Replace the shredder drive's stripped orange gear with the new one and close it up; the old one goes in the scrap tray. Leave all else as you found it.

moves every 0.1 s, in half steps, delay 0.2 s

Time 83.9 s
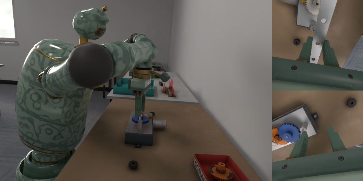C514 R509564414500600500472500404045e480514350 L510561479499600500400499508024e503498553

R490558416500516500500 L506508402
R488558417498516500500 L506516424
R490552429498514498500 L502516453
R493548448498510498500 L501506482
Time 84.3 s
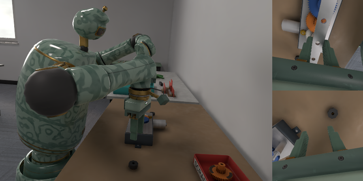C514 R507575398500600501462501408045e464526340 L511562459499600500400499508024e506500531

R497534470
R498514488 L500498502
hold
hold
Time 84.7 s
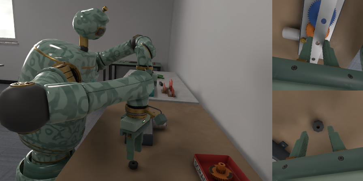C514 R506586386500600500455500411045e453533336 L512565453500600500400500508024e506502525

hold
L498510500
L498522500
L498522500
L498516500
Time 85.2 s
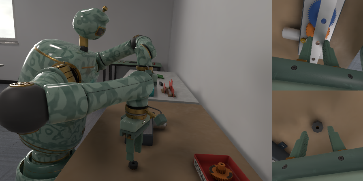C514 R506586385501600500455500411045e453534336 L512566453500600500400500508024e507502525

L500508500
L500502500
hold
hold
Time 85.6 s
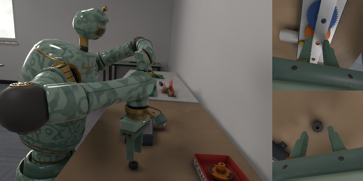C514 R506586385501600500455500411045e453534336 L512570453500600500400500508024e508504524

L498508500
L498518500
L498520500
L498514500
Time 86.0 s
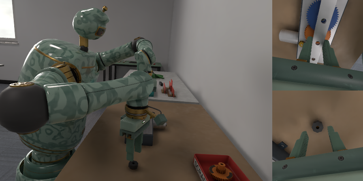C514 R506586386501600500455500411045e453533336 L512571453500600500400500508024e508505524

L500506500
hold
hold
L500502500500500498516
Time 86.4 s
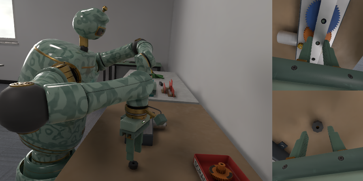C514 R506586386501600500455500411045e453533336 L512574453500600500400500508024e509506524

hold
L500502500500500500500
hold
L498494500
L498468502
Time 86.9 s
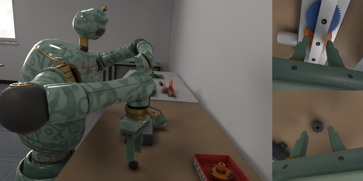C514 R506586385501600500455500411045e453534336 L512574452500600500400500508040e509507524

L502444510500500500504
L510444537500498500500
L523460567500496500500
L528480584500494500500
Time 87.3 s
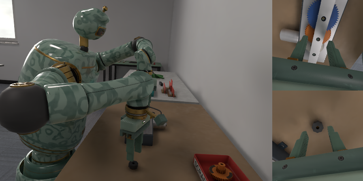C514 R506586385501600500455500411045e453533336 L512570453500600500400500508044e507503525

L530492592502494500500
L532496594502494500500
L532500594500492500500
L532508594500492500500
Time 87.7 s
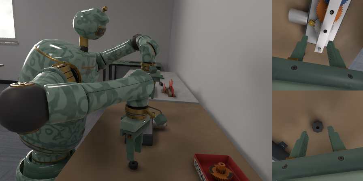C514 R506586386501600500455500411045e453534336 L518562470500600500400501504044e506500541

L529516590502492502500
L526532583502492502500
L524552573502494500500
L518572558
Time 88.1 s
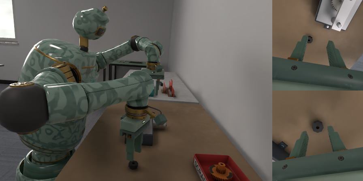C514 R506586386501600500455500411045e453534336 L525564490500600499400500498044e502502559

L513582538
L505572519
L501556506
L498530500e506510497
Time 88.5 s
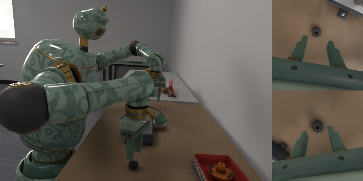C514 R506586386501600500455500411045e453534336 L529579503500600500400500495044e502510569

hold
L500498500
hold
hold
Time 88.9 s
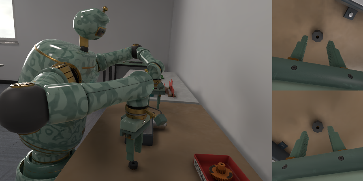C514 R506586386501600500455500411045e453534336 L530586504500600500400500495044e503514569

hold
R498516500 L498516500
R498532500 L498532500
R498536500500500502500 L498534500
R498530500 L498528498
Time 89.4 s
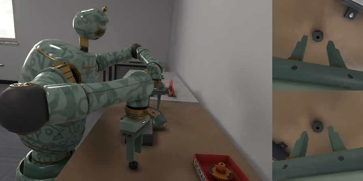C514 R506587386501600500455500411045e453534336 L530588504500600500400500495044e503515569

R498526500 L498526500
R498522500 L500522500
R500512500 L500514500
hold
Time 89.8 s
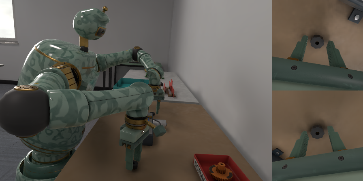C514 R505595386499600500455499411045e453535336 L530595504500600500400500495044e505519568

hold
R498498500502500500460 L498498500500500500460
R498500500502500500460 L498498500500500500460
R498500500500500498461 L500498500500500500468
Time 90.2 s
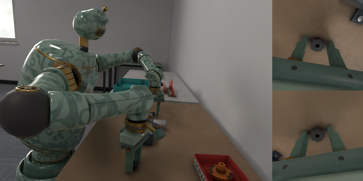C514 R506596385500600500455499411045e453535336 L530597504500600500400500495044e505520568

L500498500
hold
R500500500
hold
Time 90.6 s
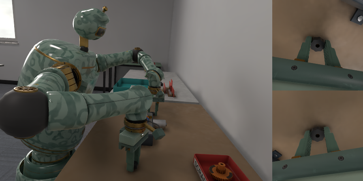C514 R505596386500600500455500411029e453536336 L530597504500600500400500495028e505520568

hold
R501466504 L498472498
R501430508 L497442496
R502410522e523466504 L494420491
R505406540500496502500e543454513 L489414482
R508414560500476502500e559448523 L481416471500498500500
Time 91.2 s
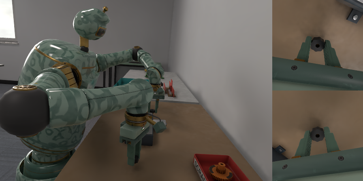C514 R506589386501600500455500411029e453534336 L529591503500600500400500495028e504516568

R509426576500454502500e568444529 L475422460
R509438588500448500500e576440540 L467430447500496500500
R510448594500448500500e579444550 L462442440
R510454598502450500500e577446558 L459448436498496500500
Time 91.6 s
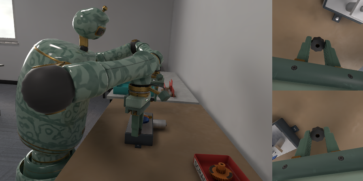C514 R507570399500600500472500404029e465523340 L526573497500600500400500494028e502506565

R510458596502454500500e569448563 L459454436498496500500
R508472582502462500500 L466470445
R504488562502472500500 L475486460500498500500
R504496534502484500500 L486494478
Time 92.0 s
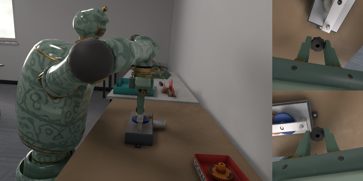C514 R509560419500600499508499400029e481511353 L517561483501600500400501491028e503500554

R502500512502494500500
hold
hold
R498516498 L500520500
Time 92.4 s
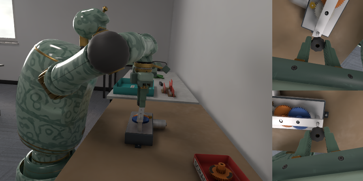C514 R510558428500600500522500402029e487508359 L514559478500600500400501490028e503498549

R498534498 L500536500
R500536500 L500536500
R498528500 L498528502
R498520500 L498520500498500500500
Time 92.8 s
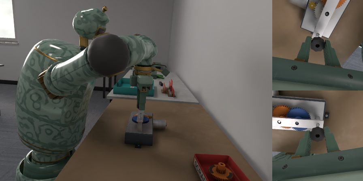C514 R510561427500600500522500402029e488510359 L514562478500600500400500490028e505500549

R498516500 L498516500
R498516500 L498516500
R498514500 L498514500
R498508500 L498508500
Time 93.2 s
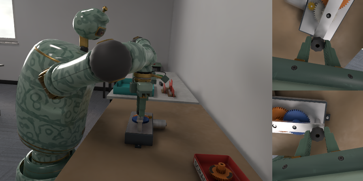C514 R510567428500600500522500402029e489513358 L514568478500600499400500490028e506503550

hold
hold
R498502500500544500500 L498504500502546502500
R498502500500590500500 L498504500502590500500
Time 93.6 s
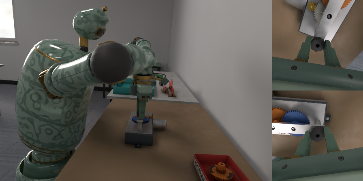C514 R510569427500600500522500402029e489513358 L514570478500600499400500490028e506504550

R498504500500608500500 L498504500500608500500
R498504500500610500500 L498504500500610500500e498494498
R498502500500610500500 L498504500500610500500
R498502498500610500500 L498504500500610500500
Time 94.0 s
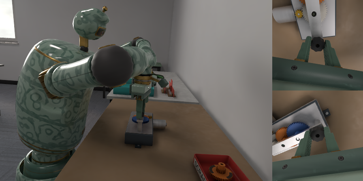C514 R510569428500600500460500408029e490515358 L514570478500600500414500551028e506504549

R498502498500612500500 L498504500500612500500
R498502498500612500500e502510498 L498504500500612500500
R498502498500612500500 L498504500500610500500
R498502498498610500500 L498504500500610500500
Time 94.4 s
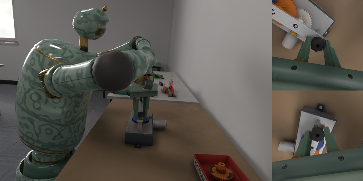C514 R510569428500600500405501468029e490518358 L514570478500600500480500598028e506503549

R498502498498610500500 L498504500500610500500
R498502498500610500500 L498504500500610500500
R496502499500610500500 L498504500500612500500
R496504499498610502500e504510501 L498504500500610500500
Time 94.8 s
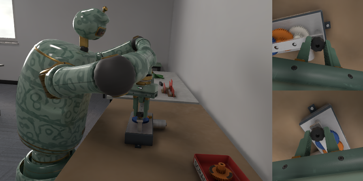C514 R510569428501600500412500547029e491520358 L514570478500600500558500582028e506502549

R496504499500612502500 L498504500500610500500
R496504499500610500500 L498504500500610500500
R496502499498610502500 L498504500500610500500
R496502501500610502500 L498504500500610500500
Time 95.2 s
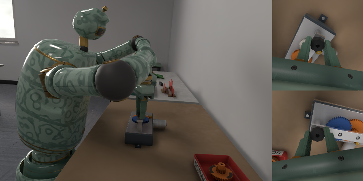C514 R510569428501600500475500597029e492523357 L514570478500600500599500513028e505502549

R496502501500610502500 L498504500500612500500
R496502501500610502500 L498504500500610500500
R496502501500612500500 L498504500500612500500
R496502501500610502500 L498504500500610500500
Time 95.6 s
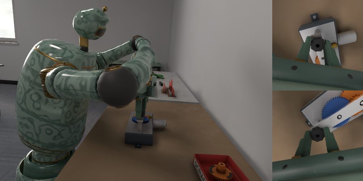C514 R510569427501600500544499590029e493526358 L514570478500600500583500445028e505501549

R496502501500610502500 L498504500500610500500
R496502501500606500500 L498504500500608500500
R496502501500592502500 L498504500500592500500
R498502500500572502500 L498504500500572500500
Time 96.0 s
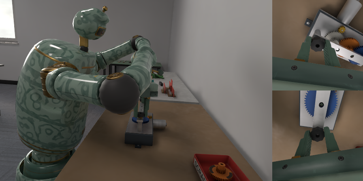C514 R510570427501600500598499518029e494530358 L514570478500600500506500400028e505501549

R498502500500542500500 L498504500500542500500
hold
hold
R498502500500500502510 L498504500500502500510
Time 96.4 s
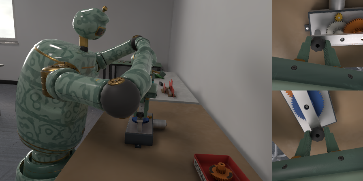C514 R510570427501600500597500475029e495533359 L514570478500600500464500407028e505501549

R498502500500500502507 L498504500500502500508
hold
L498498500
R498498500500494498500 L498498500500492500500
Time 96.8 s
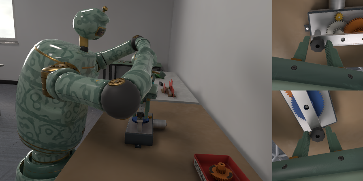C514 R510570427500600500597500475036e495534359 L514571478500600500463500407036e505501548

R498498500500456500500 L500498500500456500500
R498498500500418500500 L500498500500416500500e498496500
R500498500500400500500 L498496500500398500500
R498498500500396500500 L498496500500396500500
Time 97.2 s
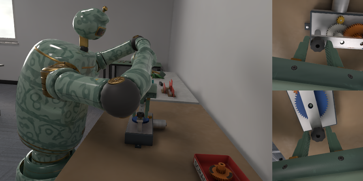C514 R510570427500600500600500497036e495533359 L514571478500600500485500401036e505502548

R498498500500394500500e493474497 L498498500500396500500
R500498500500394500500 L500500500500394500500
R500498500502396500500 L498500500500394500500
R498500500502396500500 L498500500500396500500
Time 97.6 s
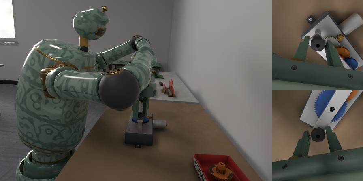C514 R510570427500600500573500569036e494528358 L514570478500600500559500419036e505501548

R498500500500396500500 L500498500500398500500e498496500
R498498500500396500500 L500498500500396498500
R500498500500396500500 L498498500500394498500
R500500500500396500500 L498500500500394500500
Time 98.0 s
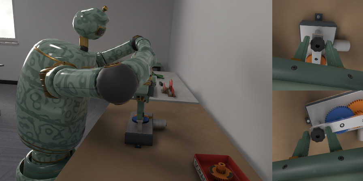C514 R510570427500600500502500600036e493524358 L514570478500600500599500485036e505501549

R500500500502394500500 L500500500500394500500
R498500500500394500500 L500500500500396500500
R498498500500394500500 L498498500500396500500
R498498500500396500500 L498498500500396500500e498496498
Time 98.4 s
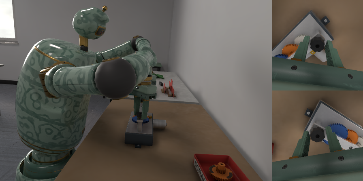C514 R510570427500600500431500572036e492521358 L514571478500600500580500560036e505502549

R500498500502396500500 L498500500500394500500
R498500498500396502500e493484497 L498500500502394500500
R498498500500396500500 L498498500500396500500
R498498500500396500500 L498498500500396500500
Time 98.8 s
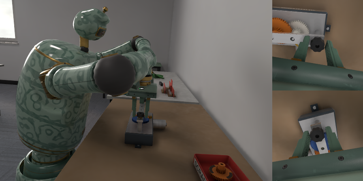C514 R510570427500600500400500501036e491519358 L514571478500600500513500599036e505502549

R500500500500396500500 L500500500500396500500
R500500500502394500500 L500500498500396500500
R498498500500394500500 L498498500500394500500
R498498500500398500500 L498498500500398500500
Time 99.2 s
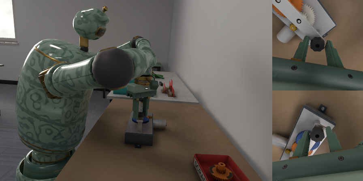C514 R510570427500600500422500438036e490516358 L514571478500600499448500585036e506502549

R500498500500412500500 L500500500500412500500
R500500500500434500500 L500500500500432500500
R498500500500464500500 L498500500500462500500
R498498500500488500500
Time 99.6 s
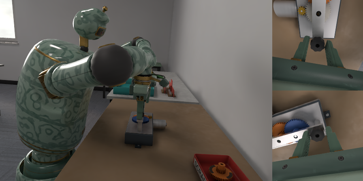C514 R510570427500600500484500401036e489515358 L514570478500600499404500528036e506503549

hold
R498498500500500500464 L498498500500500500464
R498500500
hold
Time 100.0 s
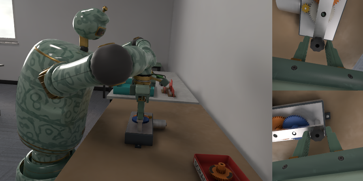C514 R510570427500600500501500400036e489514358 L514571478500600499401500511036e506504549

hold
R500500500500508500500 L498498500500508500500
R500500500500546500500 L498498500500546500500
R500500500500586500500 L498498500500588500500
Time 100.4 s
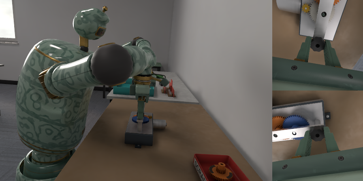C514 R510570428500600500501500400029e489514358 L514571478500600499401500511029e506504549

R500500498500606500500e500502500 L498498500500606500500
R500500498500610500500 L498498500500610500500
R500500498498610500500 L498498500500610500500
R498500498498610500500 L498498500500610500500
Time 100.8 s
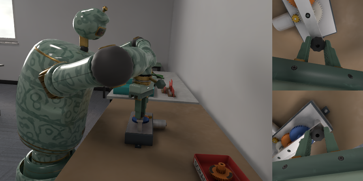C514 R510570428500600500441500419029e490515358 L514571478500600499427501568029e506503549

R498500498500610500500 L498498500500610500500
R498500498500610500500 L498498500500610500500
R498500498498610500500 L498498500500608500500
R498500498498610500500 L498498500500610500500
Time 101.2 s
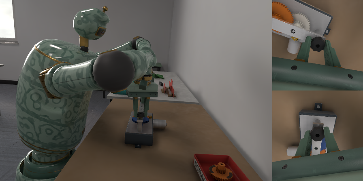C514 R510570428500600500401500488029e490518358 L514571478500600500501500600029e506503549

R498500498498610500500 L498498500500608500500
R496500499498610502500 L498498500500610500500
R496500499500608500500 L498498500500608500500
R496500499498608500500 L498498500500608500500
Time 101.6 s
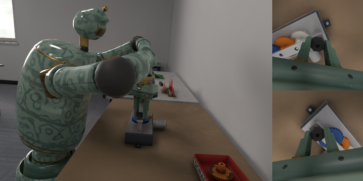C514 R511570428500600500424500565029e492521358 L514571478500600500574500567029e506502549

R496500499498610502500 L498498500500610500500e496492501
R496500499500610502500e502510502 L498498500500610500500
R494500499500610500500 L498498500500608500500
R494500499498608502500 L498498500498608500500
